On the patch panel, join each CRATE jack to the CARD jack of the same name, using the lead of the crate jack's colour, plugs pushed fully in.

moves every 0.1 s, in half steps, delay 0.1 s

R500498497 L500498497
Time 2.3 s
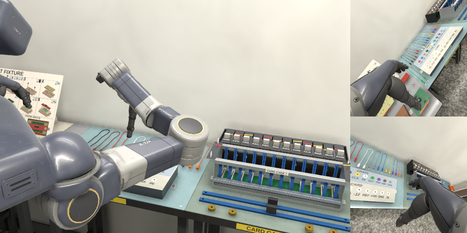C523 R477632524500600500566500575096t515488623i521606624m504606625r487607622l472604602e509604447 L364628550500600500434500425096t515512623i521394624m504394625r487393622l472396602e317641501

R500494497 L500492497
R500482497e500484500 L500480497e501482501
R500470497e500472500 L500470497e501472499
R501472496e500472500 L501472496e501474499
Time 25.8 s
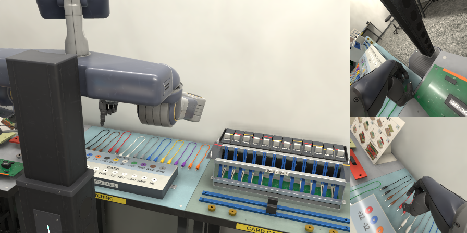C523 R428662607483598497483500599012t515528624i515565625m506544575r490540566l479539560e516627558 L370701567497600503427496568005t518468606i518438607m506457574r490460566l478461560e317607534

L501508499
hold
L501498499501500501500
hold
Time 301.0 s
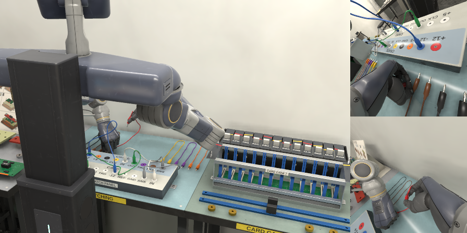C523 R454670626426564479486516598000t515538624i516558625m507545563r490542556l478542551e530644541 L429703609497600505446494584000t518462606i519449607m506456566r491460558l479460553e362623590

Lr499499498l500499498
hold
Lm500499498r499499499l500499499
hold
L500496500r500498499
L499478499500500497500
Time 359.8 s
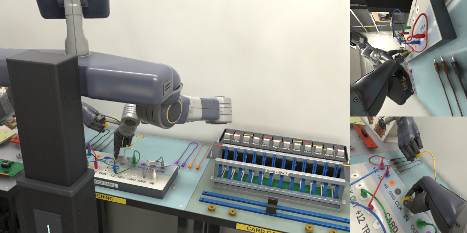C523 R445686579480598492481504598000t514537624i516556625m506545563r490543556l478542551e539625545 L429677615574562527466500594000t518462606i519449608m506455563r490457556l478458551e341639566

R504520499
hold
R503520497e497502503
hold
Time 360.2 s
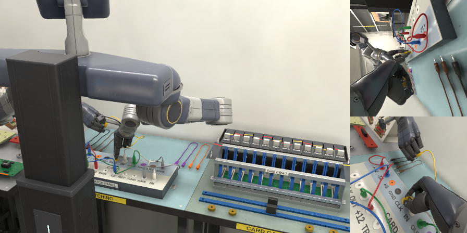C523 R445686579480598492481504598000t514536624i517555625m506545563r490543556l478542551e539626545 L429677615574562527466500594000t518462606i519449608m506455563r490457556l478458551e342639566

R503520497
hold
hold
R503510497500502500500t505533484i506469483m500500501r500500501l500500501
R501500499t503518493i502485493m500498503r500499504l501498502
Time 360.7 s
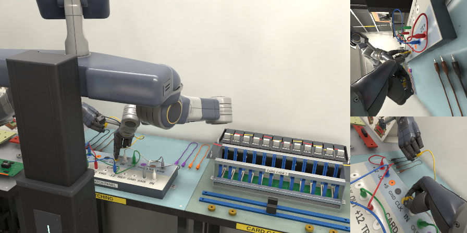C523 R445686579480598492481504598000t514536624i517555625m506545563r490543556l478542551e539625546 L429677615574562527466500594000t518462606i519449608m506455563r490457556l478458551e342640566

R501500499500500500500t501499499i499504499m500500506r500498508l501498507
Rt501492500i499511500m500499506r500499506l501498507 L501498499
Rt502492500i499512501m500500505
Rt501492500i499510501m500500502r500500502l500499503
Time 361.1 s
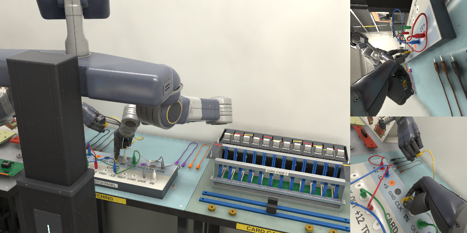C523 R445686579479598492481504598003t514533624i516558624m506544568r490541562l479540557e539626545 L429677615574562527466500594000t518462606i519449608m506455563r490457556l478458551e341640566

Rt500497501i499503501m500500502r500500502
Rm500500502
Rt500501500m500500502r500500502
R500496497i500498500m500500502r500499501
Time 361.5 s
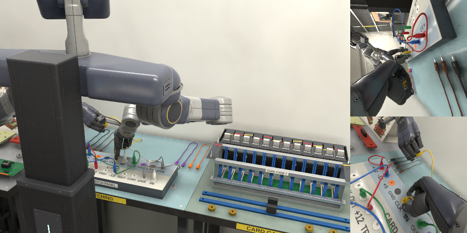C523 R445686579479598492481504598014t515526625i515567626m506543571r490541565l478539559e539626545 L429677615574562527466500594000t518462606i519449608m506455563r490457556l478458551e341640566

R504480499t500501500m500500502
R511462500m500500502
R527440502e527454493
R538424507e537440486
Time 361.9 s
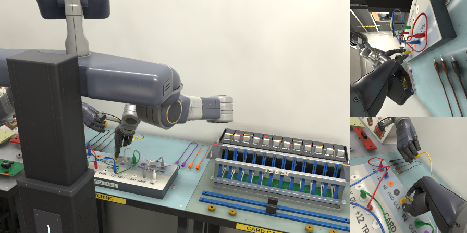C523 R446682579479598493481504598012t515527625i515566626m507543573r490540566l478539560e540623545 L429677615574562527466500594000t518462606i519449608m506455563r490457556l478458551e341640566

R541422524497502508500e543446472
R534432543493504518500e541464465
R517458559490504527500e524494473
R498486569489506534500e509520486
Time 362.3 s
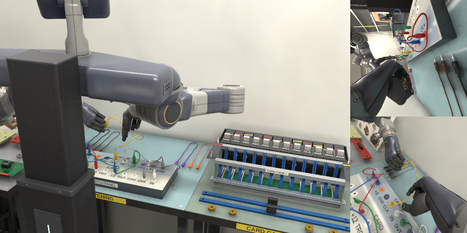C523 R454666584473596491483505598012t515528625i515566626m507543574r490540566l478539560e548612540 L429677615574562527466500594000t518462606i519449608m506455563r490457556l478458551e341639566

R490500575489506537500
R487504575489506537500
R484504572489508537500
R484506569487508535500
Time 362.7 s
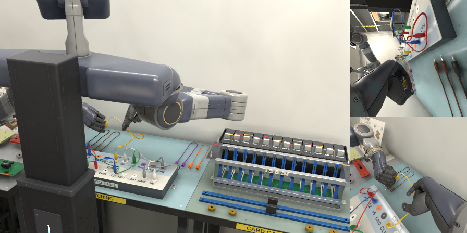C523 R451664601449584484484509598012t515528625i515566626m507543574r490540566l478539560e548619539 L429677615574562527466500594000t518462606i519449608m506455563r490457556l478458551e341640566

R479514566489506534500
R470522558490506530500e455550520
R462534535494504520500e458538520
R456540513497502508500
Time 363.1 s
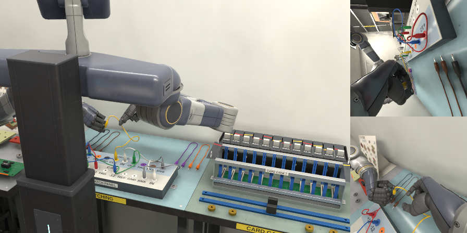C523 R446667615429567480486515598012t515528625i515566626m507543574r490540566l478539560e540630542 L429677615574562527466500594000t518462606i519449608m506455563r490457556l478458551e341640566

R453526498500502503500
R456504496
R463490494
R472484494
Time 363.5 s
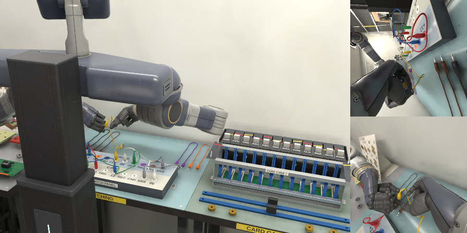C523 R436672617426564480487516598012t515528625i515565626m507543574r490540566l478539560e533634546 L429677615574562527466500594000t518462606i519449608m506455563r490457556l478458551e341640566

R484488496
hold
Ri500501500
hold
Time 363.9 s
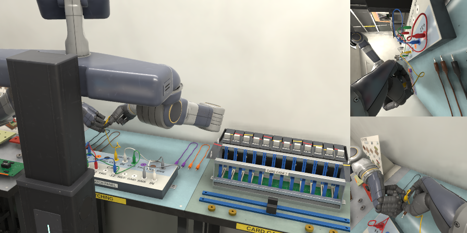C523 R432670617426564480487515598012t515528625i515566626m507543574r490540566l478539560e532632548 L429677615574562527466500594000t518462606i519449608m506455563r490457556l478458551e341640566

hold
Ri500500499
hold
hold
hold
Ri500500501
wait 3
R500498497
R497498497
hold
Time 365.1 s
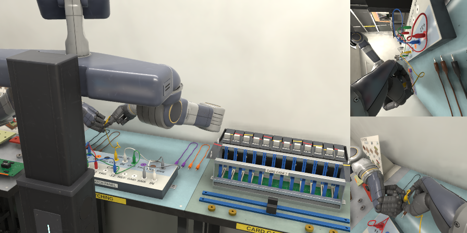C523 R432670617426564480487515598012t515528625i515566626m507543574r490540566l478539560e532632548 L429677615574562527466500594000t518462606i519449608m506455563r490457556l478458551e341640566

R499498499
hold
hold
hold
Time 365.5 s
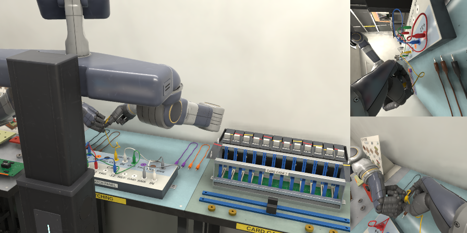C523 R431670617426564480487515598012t515528625i515565626m507543574r490540566l478539560e531632548 L429677615574562527466500594000t518462606i519449608m506455563r490457556l478458551e341640566

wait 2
Rt500506500i500494500
R501496499
Rt500506500i501494500
Rt500503499i501496499
Rt501511497i502489497m500500498r500500499l501501499
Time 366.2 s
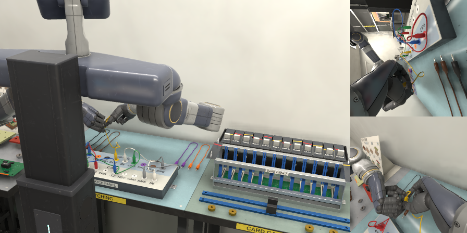C523 R431670617426564480487515598003t515533625i516560626m507543574r490540566l478539560e531632548 L429677615574562527466500594000t518462606i519449608m506455563r490457556l478458551e341640566

Rt502519493i503481493m500500497r500500497l501500497 Lt501492496m500499499
Rt502525490i504476489m500500497
Rm500500497r500500497l501500497
Rt502521492i503479491m500500497r500500497l501500497
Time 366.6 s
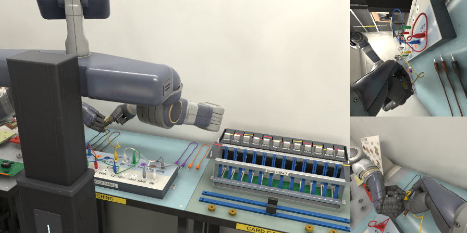C523 R431670617426564480487515598000t515536624i517556625m507544572r490540563l479539557e531632548 L429677615574562527466500594000t518462606i519449608m506455563r490457556l478458551e341640566

Rt503519493i503481492m500500497
Rt502518494i502483493m500500497r500500497l500500498
Rt502515495i499485494m500500497r500501497l500500498
Rt502513496i497488495m500500497l500500498
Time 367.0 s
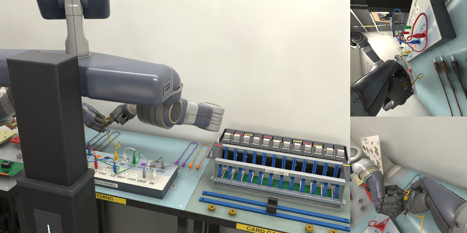C523 R431670617426564480487516598000t514536624i521556625m507544568r490540560l479539554e531632548 L429677615574562527466500594000t518462606i519449608m506455562r490457556l478458551e341640566

Rt502510497i498490496m500500497r500501498l500501498
Rt502508498i499492497m500500497r500501498
Rt502506498i500494498m500501498
Rt501505499i500495499m500501500r500502500l500501500
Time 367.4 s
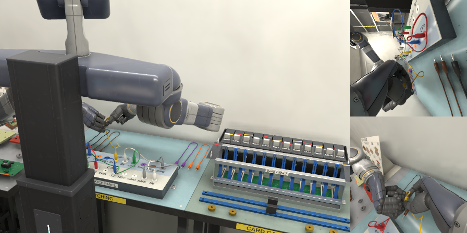C523 R431670617426564480487515598000t514535624i516557625m507544564r490541557l479540552e531632548 L429677615574562527466500594000t518462607i519449608m506455562r490457556l478458551e341640566

Rt501505499i500496499m500500502r500501501l500501501
Rt501504499m500500503r500500502l500500502
Rm500499504r500499503l501499503
Rt502510497i502490497r500499503
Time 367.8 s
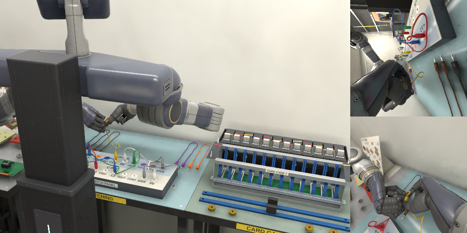C523 R431670617426564480487515598001t514535624i516557626m507544566r490542559l478541553e531632548 L429677615574562527466500594000t518462607i519449608m506455562r490457556l478458551e341640566

Rt503519494i503482493r500500501
Rt504527489i505475488m500501498r500501498l500501499
Rm500500497l500501498
Ri505475488m500500497r500501497
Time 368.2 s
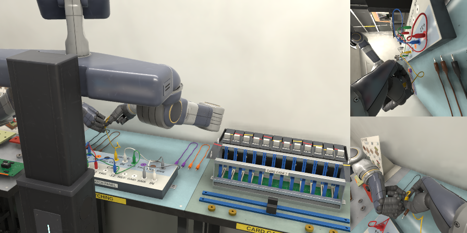C523 R431670617426564480487515598000t514536624i516556626m507544568r490542560l479540555e531632548 L429677615574562527466500594000t518462607i519449608m506455562r490457556l478458551e341640566

Rm500500497r499501497l500501498
hold
hold
Rt505529487i506472486m500501499l500500499 Lt501496498i501504498
Lt499500500i500501500
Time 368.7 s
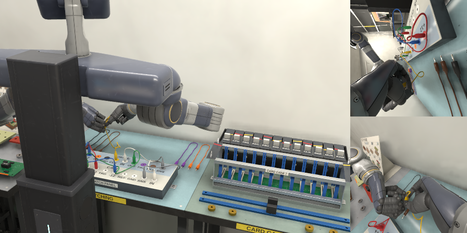C523 R431670617426564480487515598000t514536624i516556625m507544563r490543556l478542552e531632548 L429677615574562527466500594000t518462607i519449608m506455562r490457556l478458551e341640566

Rt505530487 Lt500502500i500499500
Ri506471485 Lt500503500i499497500
Lt500504500i499496500
Lt500507501i499490500m500501503r500501502l500501501
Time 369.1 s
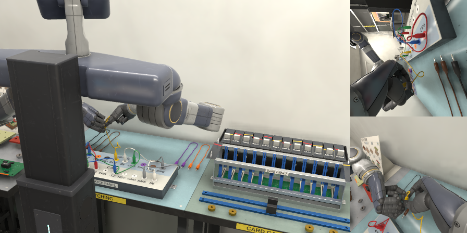C523 R431670617426564480487515598000t514537624i516556625m507545563r490543556l478541551e531632548 L429677615574562527466500594000t518464607i519447609m506455562r490457556l478458551e341640566

Lt500503500r500500504l501502505
Li499494499m500501506r500501504l500501503
Lm500500506r500503504l501502504
Lm500500506r500503504l501502503
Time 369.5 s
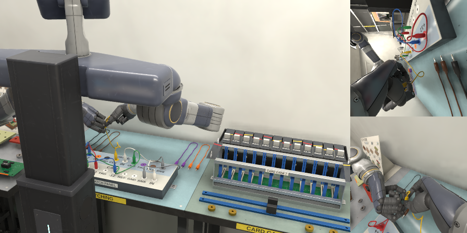C523 R431670617426564480487515598000t514537624i516556625m507545563r490543556l478541551e531632548 L429677615574562527466500594006t518468607i518438608m506456567r490458560l478460555e341640566

Lm500500505r500501504
Lm500500502r500499503l500500502
L494494494m500500502r500500502
L484484490m500500502r500500502l500500501
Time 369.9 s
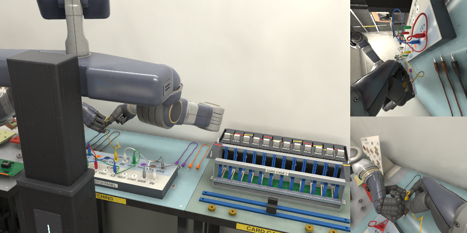C523 R431670617426564480487515598000t514537624i516556625m507545563r490543556l478541551e531632548 L429677615574562527466500594006t518468607i518438608m507456572r490459564l479462558e341640566

L473470487l500500501
L463454483e475480483
L462452484e476476487
L470462487e483484489
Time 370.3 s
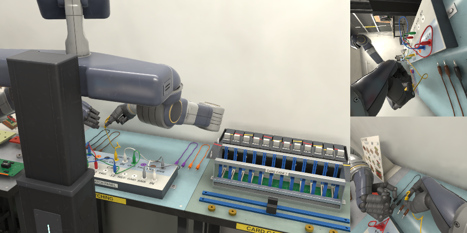C523 R431670617426564480487515598000t514537624i516556625m507545563r490543556l478541551e531632548 L422670613574562527466500594006t518468607i518438608m507456574r490460566l478461559e337637562

L484476490e492492494
L496490496e497496500
hold
hold
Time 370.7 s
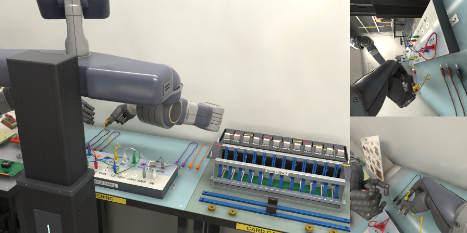C523 R431670617426564480487515598000t514537624i516556625m507545563r490543556l478541551e531632548 L419665612574562527466500594006t518468607i518438608m507456574r490460566l478461559e334635560

hold
hold
L496500499499496504500
L492500500494490511500
L486500503490484518500
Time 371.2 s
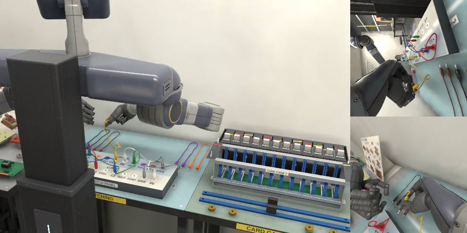C523 R431670617426564480487515598000t514537624i516556625m507545563r490543556l478541551e531632548 L418666612572564528464500593006t518468607i518438608m507456574r490460566l478461559e334635560

L482500504489480523500
L480500506487478524500
L480502506486476525500e489464508
L480504506483476525500e490462510
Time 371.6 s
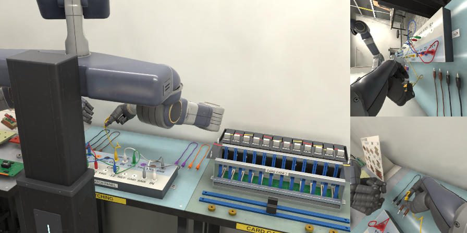C523 R431670617426564480487515598000t514537624i516556625m507545563r490543556l478541551e531632548 L413667614555577531450501586006t518468607i518438608m507456574r490460566l478461559e332630560

R501496496 L479506507484476524500e494468511
R497484486501500496500 L479510507483474523500e497472511
R490468473503498492500e511460511 L477512506482474521500
R480450452506496486500e513444516 L477512506482474521500
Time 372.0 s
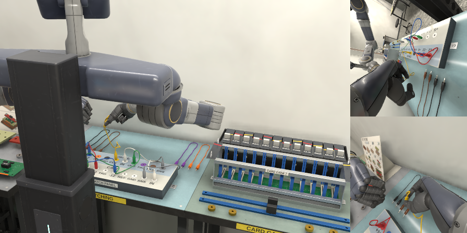C523 R431667616427565480487515598000t514537624i516556625m507545563r490543556l478541551e532631548 L408669615534590528434502575006t518468607i518438608m507456574r490460566l478461559e330623562

R473444433509494480500e508442517 L477514506480474520500
R468460416510494479500e501450516 L476518507480474517500
R462482405509494480500e490468516 L475522508480472517500
R458492401509494480500e477482520 L475526508480472514500
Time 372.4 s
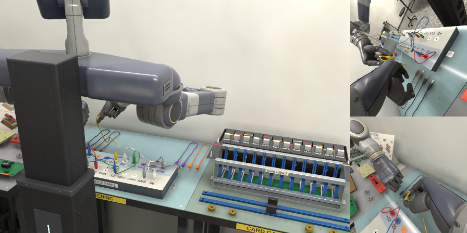C523 R425659601438576482485511598000t514537624i516556625m507545563r490543556l478541551e534619552 L401674617516597519420502560006t518468607i518438608m507456574r490460566l478461559e330618564

R459496399509494480500e467488524 L475528508480472514500
R461496401509496480500e456486530 L473530507480470511500
R461500404507496482500e445486532 L473530507482472510500
R464514412507496484500e439494529 L480524506487478507500
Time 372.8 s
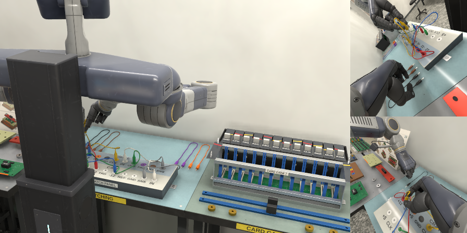C523 R416658579451586485483507598000t514537624i516556625m507545563r490543556l478541551e527615557 L395680619504600506409502540006t518468607i518438608m507456574r490460566l478461559e331617566

R472530426506496486500e443506522 L489516503491486506500
R485552456503496492500e463524508 L494508500496492504500
R496568482e487536496
R501570496e499538490
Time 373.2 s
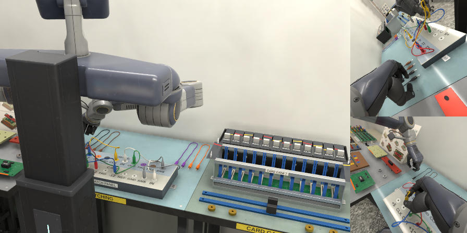C523 R411667567458590487481505598000t514537624i516556625m507545563r490543556l478541551e515617562 L392684620500600500405500531006t518468607i518438608m507456574r490460566l478461559e331618566

R503562497500500500500e499534490
R501546499
R500530497
R500514497
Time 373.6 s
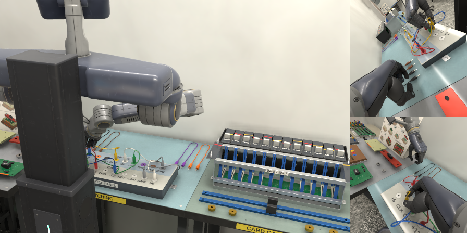C523 R411679567458590487481505598000t514537624i516556625m507545563r490543556l478541551e515624560 L392684620500600500405500531006t518468607i518438608m507456574r490460566l478461559e331618566

hold
hold
hold
hold
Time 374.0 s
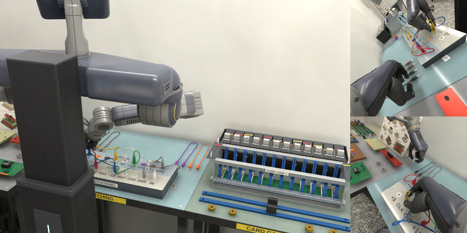C523 R411681567458590487481505598000t514537624i516556625m507545563r490543556l478541551e515626559 L392684620500600500405500532006t518468607i518438608m507456574r490460566l478461559e331618566

hold
R501500499
R501502499
R503504500
R503506500
R501508499
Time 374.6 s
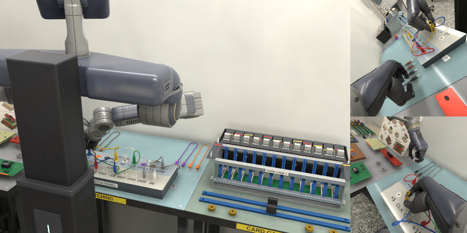C523 R411681567458590487481505598000t514537624i516556625m507545563r490543556l478541551e515626559 L392684620500600500405500532006t518468607i518438608m507456574r490460566l478461559e331618566

R500508497
R500508497
R501508499
R503508497
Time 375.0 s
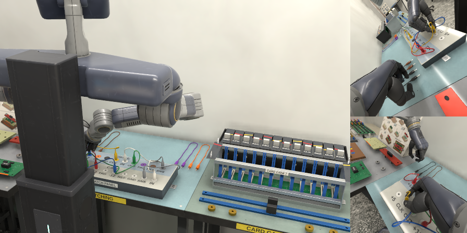C523 R411683567458590487481505598000t514537624i516556625m507545563r490543556l478541551e515627559 L392684620500600500405500532006t518468607i518438608m507456574r490460566l478461559e331618566

L501498499
hold
hold
R503510497t505535482i507466480
R503516497t506536481i508465479
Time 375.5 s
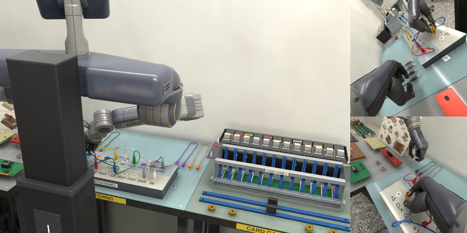C523 R411683567458590487481505598000t514537624i516556625m507545563r490543556l478541551e515628558 L392684620500600500405500532006t518468607i518438608m507456574r490460566l478461559e331618566

R501520496t506537481
R500520497e494504500
R503522497
R503524497
